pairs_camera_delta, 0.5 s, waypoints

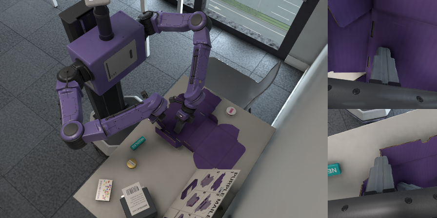R -37 40 1316, -3 28 96, 67 -70 23, 0. L 67 102 1356, -34 78 53, 56 -28 78, 0. Base. Camera 1230, 1 -52 -86

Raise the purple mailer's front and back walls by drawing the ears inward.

R: position x=+50 y=+47 z=-11 rotation rx=+5.5 ry=-5.7 rz=+3.8 | L: position x=+0 y=+5 z=+8 rotation rx=+0.9 ry=-0.2 rz=+0.2 | base forward=+0 left=+0 turn_left=+0.0
